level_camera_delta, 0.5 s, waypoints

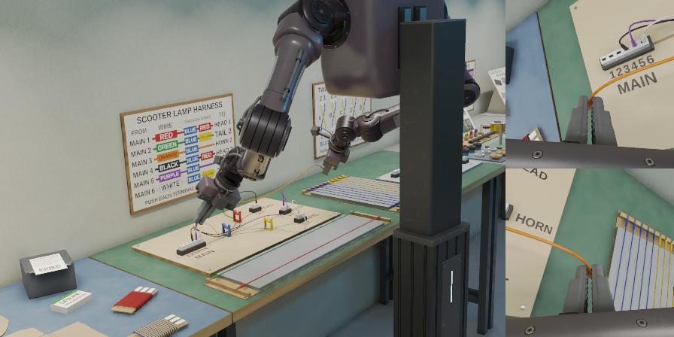R 219 517 2024, -26 76 59, 34 -50 79, 4. L -172 526 1600, -59 78 21, 78 49 39, 4. Base. Camera 1442, -1 24 97, 100 5 0

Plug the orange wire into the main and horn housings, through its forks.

R460501547475522548496 L469514559554475475496 B500500500
